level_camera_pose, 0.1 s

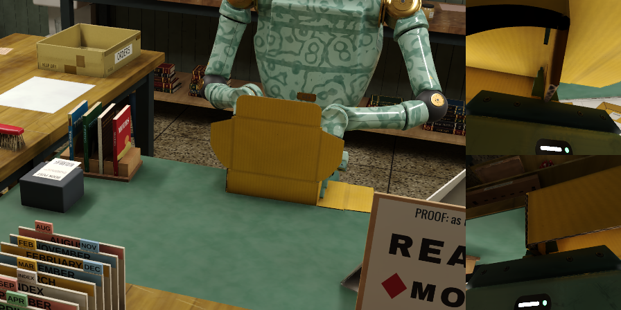R 49 817 1693, -12 87 -49, 97 0 -24, 9. L 276 820 1591, -18 81 -56, 95 0 -30, 2. Base. Camera 839, 2 41 91, 100 -5 0
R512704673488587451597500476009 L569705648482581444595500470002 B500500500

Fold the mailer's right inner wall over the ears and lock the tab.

R512706673486586451596500473006 L569707648483581445595500470000
